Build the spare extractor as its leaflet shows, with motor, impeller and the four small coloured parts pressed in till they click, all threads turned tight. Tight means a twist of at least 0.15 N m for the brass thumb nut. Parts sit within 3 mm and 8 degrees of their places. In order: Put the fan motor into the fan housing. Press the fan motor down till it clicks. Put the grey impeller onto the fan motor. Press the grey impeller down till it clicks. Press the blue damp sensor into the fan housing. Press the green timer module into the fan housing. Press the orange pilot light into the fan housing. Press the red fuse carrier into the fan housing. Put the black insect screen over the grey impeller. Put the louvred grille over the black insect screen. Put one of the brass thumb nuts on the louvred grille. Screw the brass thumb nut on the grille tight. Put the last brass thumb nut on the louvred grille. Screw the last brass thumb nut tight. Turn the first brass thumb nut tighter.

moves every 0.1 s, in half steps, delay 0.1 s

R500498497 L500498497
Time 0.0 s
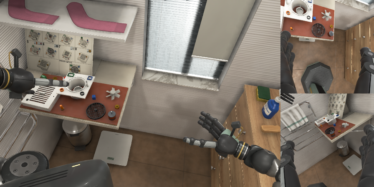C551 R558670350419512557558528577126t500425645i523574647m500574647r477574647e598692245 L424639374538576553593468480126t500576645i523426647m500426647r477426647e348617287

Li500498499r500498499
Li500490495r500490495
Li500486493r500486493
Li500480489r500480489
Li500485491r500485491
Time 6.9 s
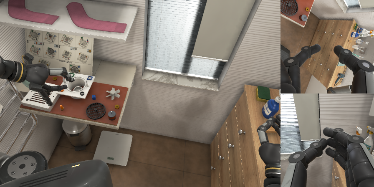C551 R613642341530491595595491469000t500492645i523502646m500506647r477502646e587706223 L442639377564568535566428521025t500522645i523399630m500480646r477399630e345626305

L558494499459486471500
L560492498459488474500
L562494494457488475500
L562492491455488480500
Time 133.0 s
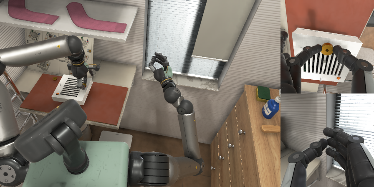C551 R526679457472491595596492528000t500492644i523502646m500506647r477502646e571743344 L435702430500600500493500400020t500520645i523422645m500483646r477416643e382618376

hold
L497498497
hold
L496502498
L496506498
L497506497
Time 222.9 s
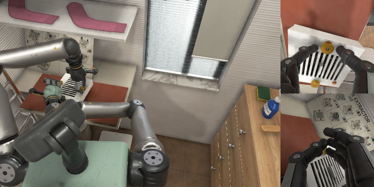C551 R398695425463528588548424544000t500492645i523503646m500506647r477502646e501709397 L432706429500600500491500400034t500526645i523398629m500475646r477399630e377622379

R518538509472526507500
R511526504481520505500
R508514501
R504502499497504500500
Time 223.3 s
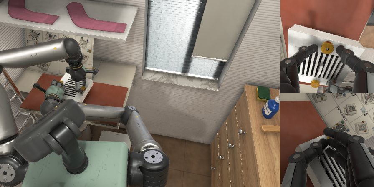C551 R401703427477544587560436548000t500492644i523503646m500507647r477502646e494715393 L432706429500600500491500400034t500526645i523398629m500475646r477399630e377622379

hold
hold
hold
R502502499
R502508499
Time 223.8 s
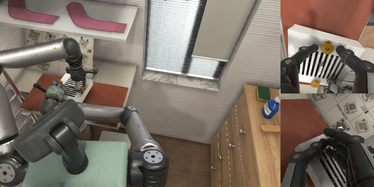C551 R401703427478544587560436548000t500492644i523503646m500507647r477502646e493715392 L432706429500600500491500400034t500526645i523398629m500475646r477399630e377622379

R503510497
R503508497
R502508499i500498500m500495499r500498500
R502498499t500501499
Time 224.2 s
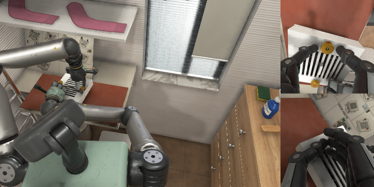C551 R401705427478544587560436548000t500492644i523503646m500507647r477503646e494716392 L432706429500600500491500400034t500526645i523398629m500475646r477399630e377622379

hold
Rr500497499
Rm500496498
hold
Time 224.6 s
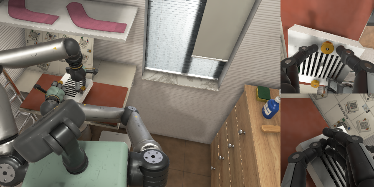C551 R401705427478544587560436548000t500491644i523501646m500506648r477503646e494716392 L432706429500600500491500400034t500526645i523398629m500475646r477399630e377622379

hold
hold
R502502499
hold
R502502499
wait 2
R502504499 Lt500498500m500502500
L503498497t500495500m500504500
R503504500r500497499 L503498497500502500500m500504500
R503506500 Lt500495500m500504500
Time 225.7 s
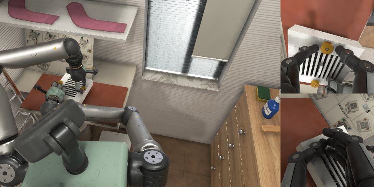C551 R401705427478544587560435548000t500492644i523501646m500506648r477504647e494716392 L433706429500600500491500400029t500524645i523398629m500477646r477399630e377622379

Lt500495500m500504500
L502500499500502500500t500495500m500504500
Lt500495500m500499500
L502498499500508500500t500497499i500501501m500505498r500499499
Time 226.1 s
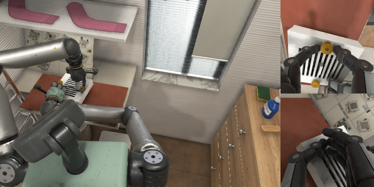C551 R401705427478544587560435548000t500492644i523501646m500506648r477504647e494716392 L433706429500600500490500401022t500520645i523398629m500480647r477399630e377622379

L502498499500544500500t500494497i500505505m500512496r500502502
L501500502500584500500t500491496i500506505m500518494r500505504
L501500502501602502500i500506505m500516494r500508506e514480486
Rm500497498 L500498500501604502500t500490497i500506505r500507506
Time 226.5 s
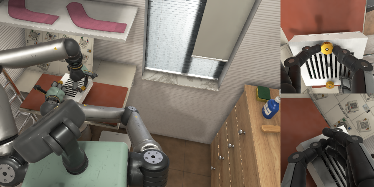C551 R401705427478544587560435548000t500492644i523501646m500506648r477504647e494716392 L433706429500600500450500414020t500519644i523402633m500482646r477402633e378621378

L502498499500606500500i500506505m500515495r500507505
Rm500497499 L500498500500604500500i500507505r500507504e516482485
L500498500500604500500r500506504e514488489
R503506500 L500498500500604500500r500506504e509496498
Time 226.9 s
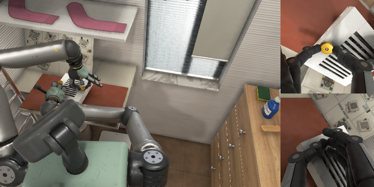C551 R401705427478544587560435548000t500492644i523501646m500507647r477505647e494716392 L432706429500600500403500476019t500518645i523409639m500481646r477411640e380617374

L501500502500602500500i500504502m500516494r500507504e502504506
L501498502501604502500i500504503r500504502
L501498502501604502500i500505503e504502505
L502500499501604502500r500501500
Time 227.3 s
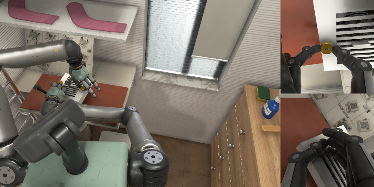C551 R401705427478544587560435548000t500492644i523501646m500507648r477505647e494716392 L433706429500600500414500551019t500518645i523413641m500481646r477418643e381616373

L502500499498606501500i500500499r500502501e504502505
L502498499498604501500i500500499r500503501
L503500500500604500500i500501501r500503501e504502502
L502498499501598502500i500505502r500503501
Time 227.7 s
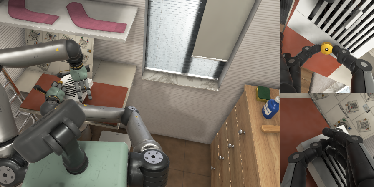C551 R401705427478544587560435548000t500493644i523501646m500507648r477505647e494716392 L433706429500600499477501597019t500518645i523416642m500481646r477420644e382616374

L502498499501560502500
Li500501500
Li500502501
L502498499500500500500
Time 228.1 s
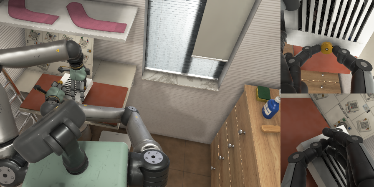C551 R401705427478544587560435548000t500493644i523501646m500507648r477505647e494716392 L433706429500600500513500599019t500518645i523419644m500481646r477422645e383615373

hold
Lt500493497m500512496
Lt500498499i500499500m500504499
Lt500501500i500498499m500499500
L502500499500498500500i500499499
L500500500500490500500t500501500m500499500
L500498500500456500500t500501500
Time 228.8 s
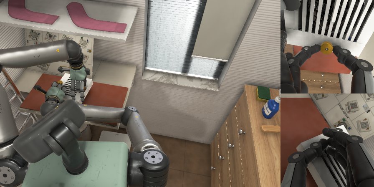C551 R401705427478544587560435548000t500493644i523501646m500507648r477505647e494716392 L433706429500600500512500599023t500520645i523420645m500480647r477422645e383615373

L500498497500418500500t500503500m500497500
L500500497500400500500t500505500m500496500
L499500498500396500500t500504500m500497500
L500500497500396500500t500503500i500490495m500499500r500489494
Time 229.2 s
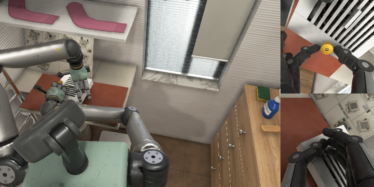C551 R401705427478544587560435548000t500493644i523501646m500507648r477505647e494716392 L433706429500600500461500592027t500522645i523420644m500477647r477422645e380618376

L500500497500396500500t500502500i500486492r500486492e496508508
L500498497500396500500i500486492r500486492e500500500
L502498496500398500500i500487491r500488492e500502503
L503498497500396500500i500490492r500490493e501502502
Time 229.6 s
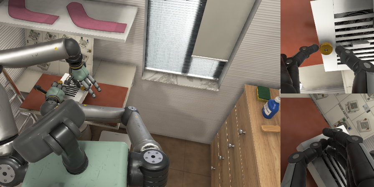C551 R401705427478544587560435548000t500493644i523501646m500507648r477505647e494716392 L432706429500600499407500537032t500525645i523409638m500476647r477410638e378620378

L502500499500394500500i500493494r500491493e501502502
L500500497501398502500i500496496e503500500
L502498496500396500500i500497498e501500502
L503498497502396499500e502498499
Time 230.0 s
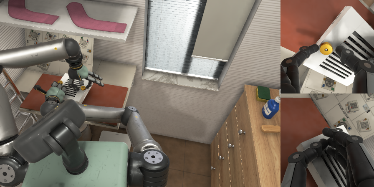C551 R401705427478544587560435548000t500493644i523501646m500507648r477505647e494716392 L432706429500600500408500460032t500525645i523399630m500476647r477399631e378621378

L503498497502396499500r500499499
L503498497500396500500e501506504
L502500499500402500500e504500502
Rt500500499 L503500497500440500500
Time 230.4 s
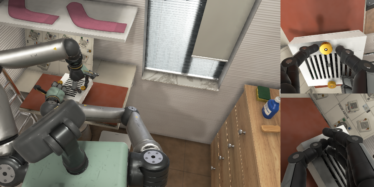C551 R401705427478544587560435548000t500493644i523501646m500507648r477505647e494716392 L433706429500600500464500407032t500525645i523397629m500476647r477398629e378621378

Rt500500499 L502498499500480500500
L502498499
hold
Rt500500501
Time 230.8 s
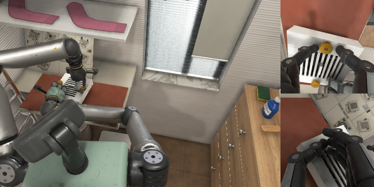C551 R401705427478544587560435548000t500492643i523501646m500507648r477505647e494716392 L433706429500600500490500400032t500525645i523397629m500476647r477398629e378621378

L502500499
hold
hold
L502500499
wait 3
L501500502t500496500m500504500
L503500503t500495500m500505500
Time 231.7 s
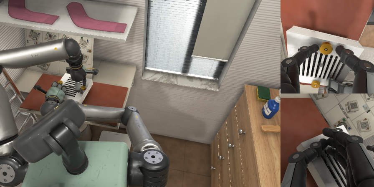C551 R401705427478544587560435548000t500493644i523501646m500507648r477505647e494716392 L433706429500600500490500401032t500525645i523397629m500476647r477398629e378621378

Lt500495500m500505500
L502498499500502500500t500495500m500505500
Lt500495500m500505500
Rt500502499i500499500m500495498r500495498 Lt500499500m500501500
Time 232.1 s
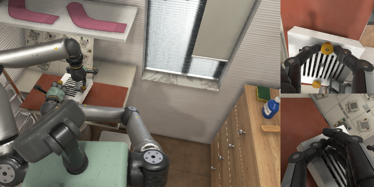C551 R401705427478544587560436548000t500493644i523501646m500507648r477505647e494716392 L433706429500600500489500401023t500521645i523397629m500481647r477398629e378621378

Rt500500499i500500501m500496498 L502500499500502500500t500491496i500502502m500515494r500502502
Ri500501500 Lt500482492i500505504m500528486r500506505
Rr500496499 Lt500475488i500506505m500537479
L502498499500506500500i500506505r500506505
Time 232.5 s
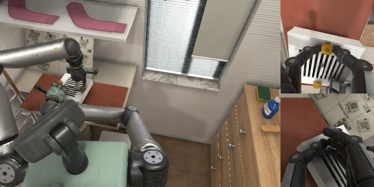C551 R401705427478544587560435548000t500492643i523501646m500506647r477505647e494716392 L433706429500600500488500401019t500519644i523400632m500483646r477401632e378621378

Rm500497499 L502498499500532500500i500506505r500506505
L502498499501560502500i500506505r500507505e511486491
L502498499501574502500i500507505r500507505
Ri500499500 L502498499500576500500r500507504
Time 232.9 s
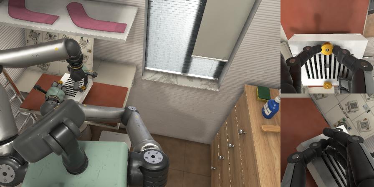C551 R401705427478544587560435548000t500492643i523501646m500506647r477505647e494716392 L433706429500600500458500409018t500518644i523407637m500483646r477408638e379620377

L500498500500576500500r500507504e511488488
L500498500500576500500i500503502r500506504
L502498499500574500500i500503502r500507504
L502498499500574500500e506496501
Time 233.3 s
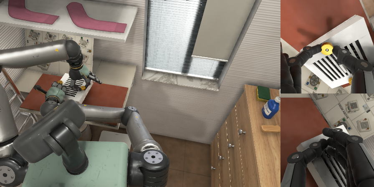C551 R401705427478544587560435548000t500492643i523501646m500506648r477505647e494716392 L433706429500600500416500446018t500518644i523412640m500483646r477415642e381617375

L500498500500576500500r500502501
L500498500500576500500r500501500
L502498499501574502500e505504503
L502498499501576502500
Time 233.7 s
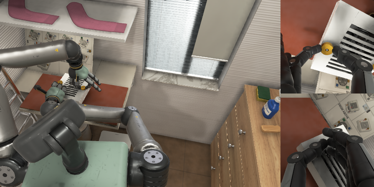C551 R401705427478544587560435548000t500492643i523501646m500506647r477505647e494715392 L433706429500600500400500501018t500518644i523414642m500483646r477419644e381615373

L502498499500574500500r500502501e502504506
L502498499498576501500
L503498500500576500500e505502503
L503498500501574502500e499506506
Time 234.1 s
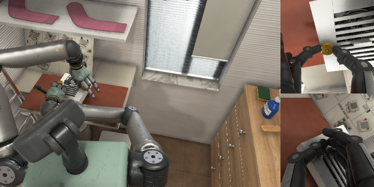C551 R401705427478544587560435548000t500492643i523501646m500506648r477505647e494716392 L433706430500600499416500555018t500518644i523414642m500483646r477421645e382616374

L502498499501574502500
L502498499500574500500e506500501
L502498499500576500500e503502503
L502498499500576500500
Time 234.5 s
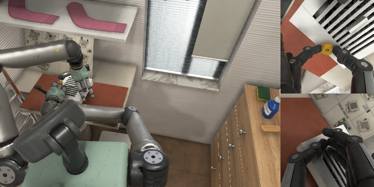C551 R401705427478544587560435548000t500492643i523501646m500506648r477505648e494716392 L433706430500600500459500591018t500518644i523414642m500483646r477421645e382616374

L502498499500576500500e504502505
L503498497501568502500
L502498499501542502500
Rt500502500i500499500m500495498r500494498 L502498499500514500500
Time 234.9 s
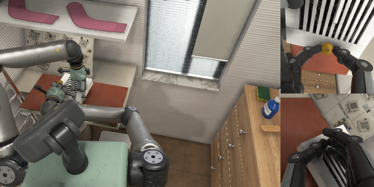C551 R401705427478544587560435548000t500492643i523501646m500506648r477505648e494716392 L433706430500600500510500599018t500518644i523414642m500483646r477421645e382616374

Rt500500501i500501500m500496498r500495498
L502498499500500500500
Ri500501500m500496499 Lt500482492m500528487r500501500
Lt500494498m500510497
Rm500496499 Lt500501500m500500501r500499500
L502498499500498500500m500499500r500499500
